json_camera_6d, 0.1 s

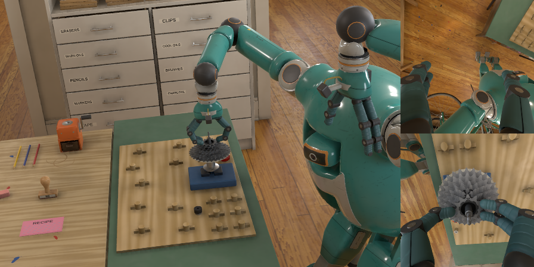R 31 29 1940, 7 89 45, -100 9 -4, 40, tips 0 -28 129, 12 29 131, -12 29 131. L 314 -2 1277, 7 88 47, -42 -40 81, 126, tips 0 75 145, 12 -74 147, -12 -74 147. Base. Camera 1092, -7 -88 -47
{"right": {"position": [0.031, 0.029, 1.940], "rotation": [0.075, 0.448, -0.891, -0.995, 0.092, -0.037], "gripper": 0.040, "thumb": [0.000, -0.028, 0.129], "index": [0.012, 0.029, 0.131], "middle": [-0.012, 0.029, 0.131]}, "left": {"position": [0.314, -0.002, 1.277], "rotation": [-0.903, 0.257, -0.343, -0.423, -0.398, 0.814], "gripper": 0.126, "thumb": [0.000, 0.075, 0.145], "index": [0.012, -0.074, 0.147], "middle": [-0.012, -0.074, 0.147]}, "base": [0.000, 0.000, 0.000]}

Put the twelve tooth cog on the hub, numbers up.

{"right": {"position": [0.031, 0.029, 1.940], "rotation": [0.075, 0.447, -0.891, -0.995, 0.093, -0.037], "gripper": 0.045, "thumb": [0.000, -0.031, 0.129], "index": [0.012, 0.032, 0.131], "middle": [-0.012, 0.032, 0.132]}, "left": {"position": [0.314, -0.002, 1.277], "rotation": [-0.903, 0.258, -0.343, -0.423, -0.398, 0.814], "gripper": 0.126, "thumb": [0.000, 0.075, 0.145], "index": [0.012, -0.074, 0.147], "middle": [-0.012, -0.074, 0.147]}, "base": [0.000, 0.000, 0.000]}
